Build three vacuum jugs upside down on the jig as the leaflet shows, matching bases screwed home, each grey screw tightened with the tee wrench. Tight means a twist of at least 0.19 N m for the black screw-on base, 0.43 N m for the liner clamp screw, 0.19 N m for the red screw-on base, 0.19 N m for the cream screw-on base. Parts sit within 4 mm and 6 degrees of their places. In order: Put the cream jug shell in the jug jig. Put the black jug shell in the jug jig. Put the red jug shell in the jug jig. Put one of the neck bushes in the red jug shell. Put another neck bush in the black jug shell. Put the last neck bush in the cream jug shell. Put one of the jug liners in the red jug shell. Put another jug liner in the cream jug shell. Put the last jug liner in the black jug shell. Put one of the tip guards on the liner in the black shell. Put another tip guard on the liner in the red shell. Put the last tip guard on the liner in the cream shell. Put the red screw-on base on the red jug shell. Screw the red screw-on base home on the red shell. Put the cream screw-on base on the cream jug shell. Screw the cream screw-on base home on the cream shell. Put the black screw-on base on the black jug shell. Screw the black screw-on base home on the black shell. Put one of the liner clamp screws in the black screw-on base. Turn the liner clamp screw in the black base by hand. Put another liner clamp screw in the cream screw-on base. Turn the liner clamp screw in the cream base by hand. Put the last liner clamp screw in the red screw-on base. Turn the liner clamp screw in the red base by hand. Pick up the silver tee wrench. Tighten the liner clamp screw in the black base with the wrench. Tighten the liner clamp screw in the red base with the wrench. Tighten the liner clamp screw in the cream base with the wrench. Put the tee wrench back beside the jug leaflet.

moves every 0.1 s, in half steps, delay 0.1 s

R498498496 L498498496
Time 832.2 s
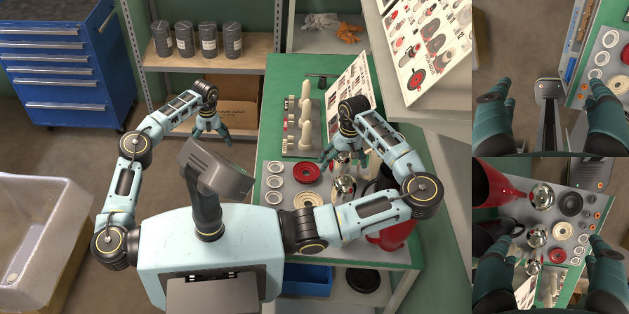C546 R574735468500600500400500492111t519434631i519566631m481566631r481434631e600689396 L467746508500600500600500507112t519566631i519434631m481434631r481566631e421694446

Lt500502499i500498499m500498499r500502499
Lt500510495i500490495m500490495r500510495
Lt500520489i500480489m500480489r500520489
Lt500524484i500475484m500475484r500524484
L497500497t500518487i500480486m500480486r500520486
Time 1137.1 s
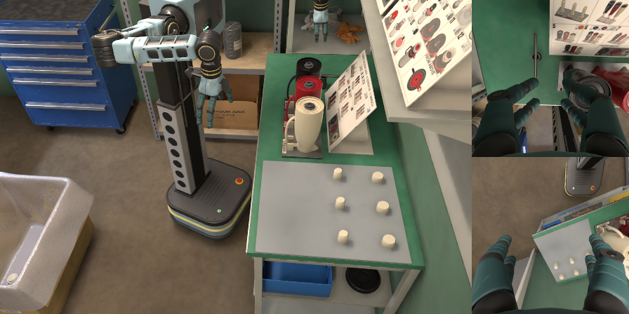C546 R476696492500600501547499588111t519434631i519566631m481566631r481434631e401650509 L588735667511599499492500400034t519525631i519475631m481475631r481525631e533653720

L575528695505476481500
L545570672505478491500e453656529
L520610630505486504500e466668498
L498642571504496514500e482672465
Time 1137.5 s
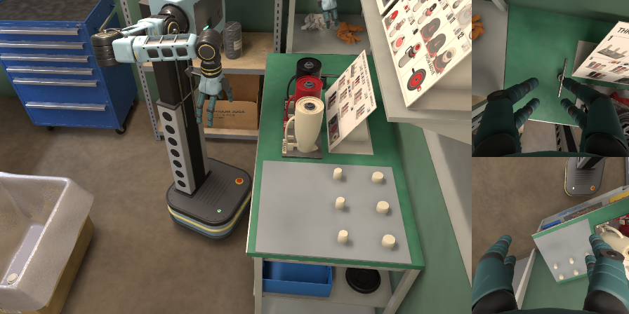C546 R476696493500600501547499588111t519434631i519566631m481566631r481434631e401650509 L603737698523597502505501400034t519525631i519475631m481475631r481525631e523673730

L486656504502506520500e502664434
L481652448501516524500e517646410
L481632407500524526500e526622397
L483606385499528523500e530594395
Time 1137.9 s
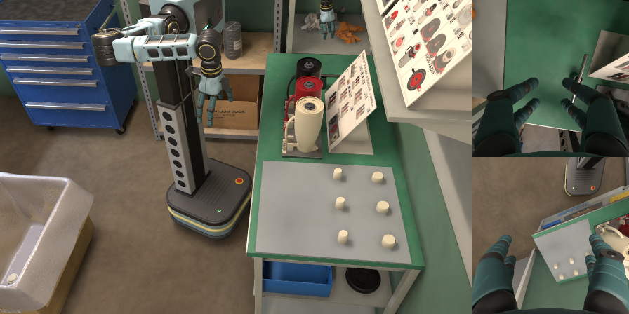C546 R476696493500600500547500588111t519434631i519566631m481566631r481434631e401650509 L602760705513599502505501400034t519525631i519475631m481475631r481525631e521700723

L488576386499528517500e528568404
L490550406500522513500e521546424
L491526438499516507500e514526449
L494512469e507514472
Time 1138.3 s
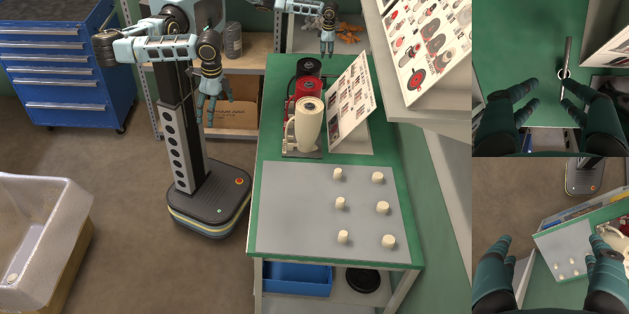C546 R476696492500600500547500588111t519434631i519566631m481566631r481434631e401650509 L600775687502600500490500400034t519525631i519475631m481475631r481525631e526713707

L496504489e505504488
hold
hold
hold
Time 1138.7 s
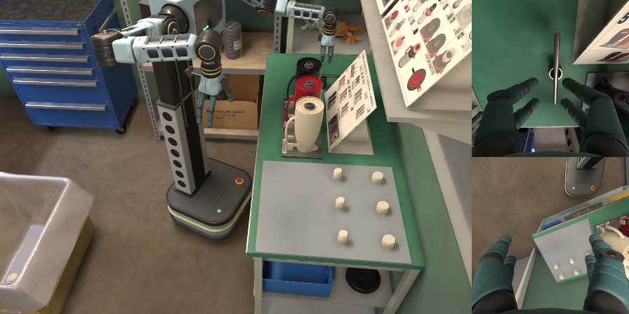C546 R476696493500600500547500588111t519434631i519566631m481566631r481434631e401650509 L600776683500600500486500401034t519525631i519475631m481475631r481525631e526714704

L498512496
L498528493
L496552486
L496568483500498500500
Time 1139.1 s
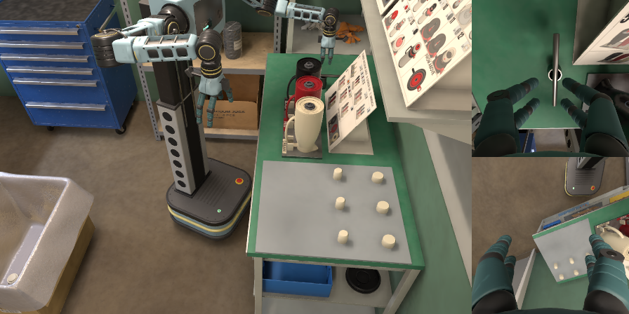C546 R476696492500600501547500588111t519434631i519566631m481566631r481434631e401650509 L600779682500600500486500401034t519525631i519475631m481475631r481525631e526714704

L496564483
L496550486
L496528492501500498500
hold
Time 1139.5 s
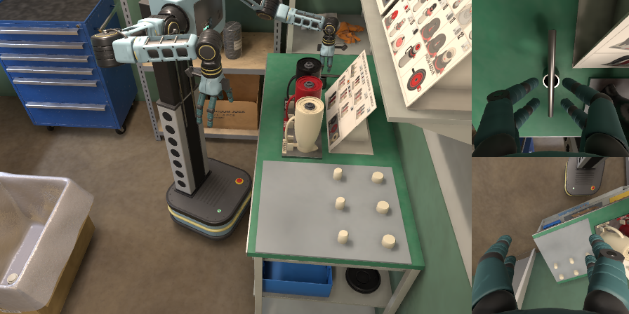C546 R476696492500600501547500588111t519434631i519566631m481566631r481434631e401650509 L599789680499600500487500401034t519525631i519475631m481475631r481525631e527716699

hold
hold
hold
L499512502500498500500
L497526503500496500500
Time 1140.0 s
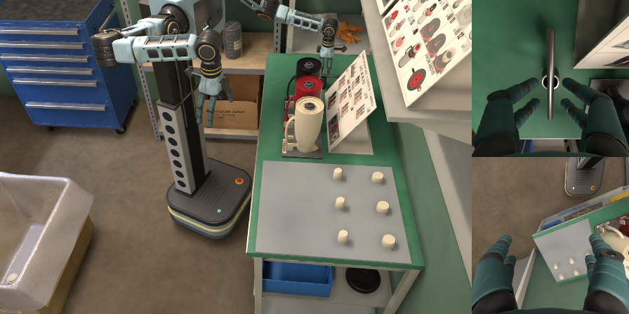C546 R476696493500600501547500588111t519434631i519566631m481566631r481434631e401650509 L599790679500600500487500401034t519525631i519475631m481475631r481525631e527717699

L496542502500494500500
L497550500
L497548500
L497540500t500496500i500505500m500505500r500496500
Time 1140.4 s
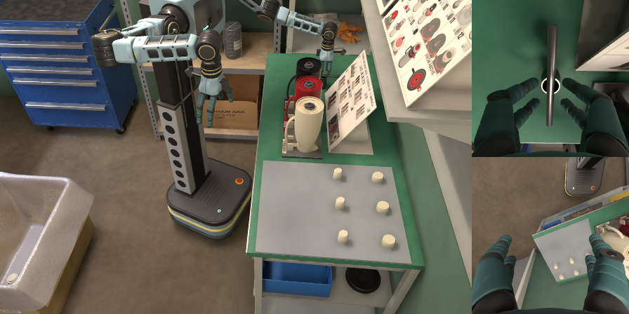C546 R476696492500600501547500588111t519434631i519566631m481566631r481434631e401650509 L599795680500600500490500401034t519525631i519475631m481475631r481525631e528718696

L499524502
L499512502501502498500t500496500i500505500m500505500r500496500
Lt500496500i500505500m500505500r500496500
L499500502500504500500t500496500i500505500m500505500r500496500
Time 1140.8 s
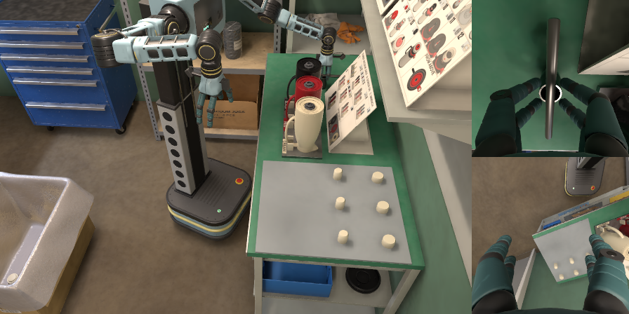C546 R476696492500600501547500588111t519434631i519566631m481566631r481434631e401650509 L599801680500600500490500401026t519521631i519479631m481479631r481521631e529718693

L499498502498504499500t500496500i500505500m500505500r500496500
L499498502498504499500t500496500i500505500m500505500r500496500
Lt500501500i500501500m500501500r500499500
Lt500492497i500514494m500515494r500485494
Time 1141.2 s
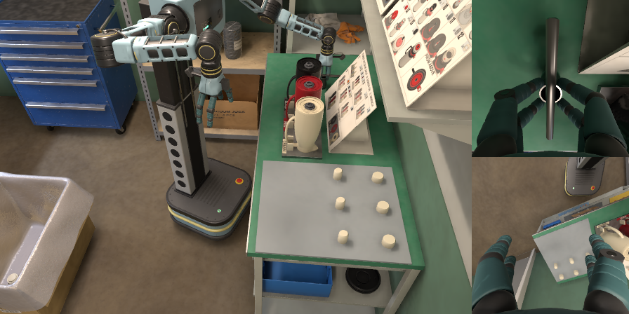C546 R476696493500600501547500588111t519434631i519566631m481566631r481434631e401650509 L599801680500600500488500401017t519517631i519483631m481483631r481519631e529718693

Lt500482492i500527486m500529485r500471486
Lt499476487i500535477m500537476r500463477
Lt499479489m500534478r500466479
Li500533479m500532479
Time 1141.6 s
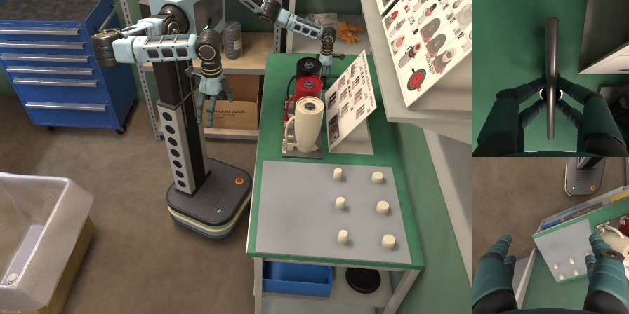C546 R476696493500600501547500588111t519434631i519566631m481566631r481434631e401650509 L599801680500600500487500401010t520513629i519487630m481488630r481515630e529718693

hold
Lt499483492i500530482m500529482r500470482
L497496500500500500500t499488495i500523488m500523488r500476488
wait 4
L497482500
L497464500e491502514
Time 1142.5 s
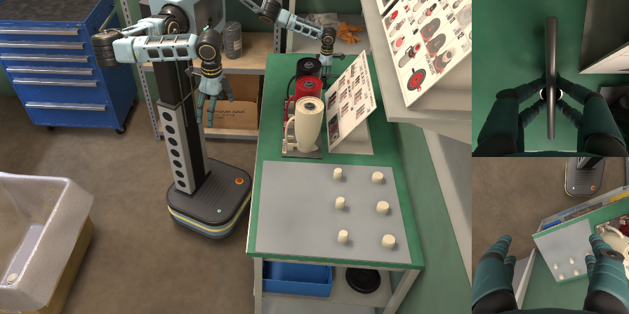C546 R476696493500600500547500588111t519434631i519566631m481566631r481434631e401650509 L599801680500600500487500401010t520513629i519487630m481488630r481515630e529718693

L495438496501492498500t498486493i500525486m500524486r500474486e484502526
L490416490501482498500t498484492i501528483m501528483r501471483e480502533
L482388480501468496500t498481490i501531480m501531480r501468480e478498542
L477358471501456496500t498480490i501533479m501532479r501466479e480496540
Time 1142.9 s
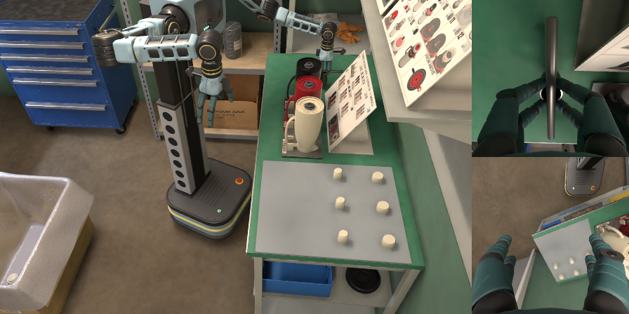C546 R476696493500600501547500588111t519434631i519566631m481566631r481434631e401650509 L599792679501600501493501400010t520513629i519487630m481488630r481515630e526718697

L473342467502448494500e488488539
L472336464504446495500m501532479r501467479e506468544
L472336464504444495500e523444548
L471338463504442495500e534434544
